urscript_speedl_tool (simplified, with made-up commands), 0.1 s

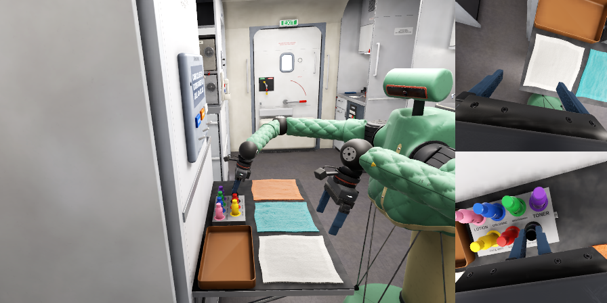R 4 597 1242, -34 94 1, 4 0 100, 20. L 269 459 729, -34 94 1, 2 0 100, 110. Base. Camera 694, -2 31 95, 100 5 0

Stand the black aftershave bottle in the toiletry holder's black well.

right: speedl(in_tool([0.000, 0.000, 0.000, 0.00, 0.00, 0.00]), a=5)
right: rq_move(168)
left: speedl(in_tool([0.000, 0.000, 0.000, 0.00, 0.00, 0.00]), a=5)
left: rq_move(0)
set_base([0.000, 0.000, 0.00])
